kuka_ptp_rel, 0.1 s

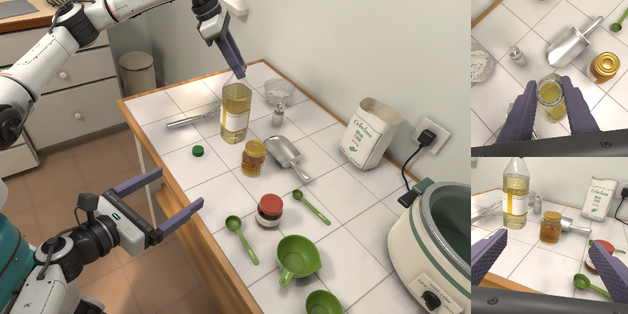R joints 95 0 -108 109 -4 -45 -75, 407 275 165, 46 87 -20, 89 -46 1, 116. L joints -7 100 28 71 -82 82 -9, 469 650 253, 52 5 -85, 10 -99 0, 34. Torso joints 384. Camera 577 -125 721, -8 69 -72, 98 20 7

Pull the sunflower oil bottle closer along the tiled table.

L: PTP_REL {A1 0.09, A2 0.00, A3 0.00, A4 0.08, A5 -0.09, A6 0.01, A7 0.04}
L: GRIP(0.0)
